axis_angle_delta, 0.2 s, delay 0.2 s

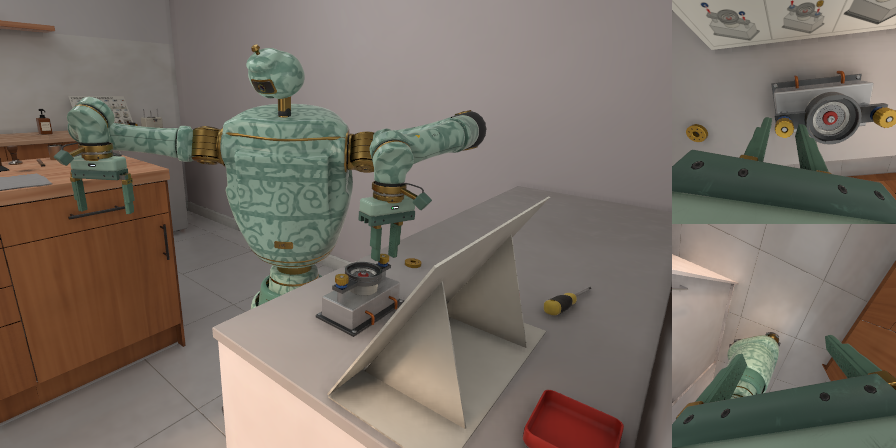R 431 -372 153, 0 0 -100, 0 -100 0, 110. L 505 300 110, 1 0 -100, 58 -82 1, 34. Base. Camera 1318 273 447, -94 -9 -32, -10 99 2

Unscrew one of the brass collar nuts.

right position: 0.0 0.0 0.0
left position: 0.0 0.0 -0.1; rotation: 0.01 0.00 -1.00 55.9
base: 0.0 0.0 0.0
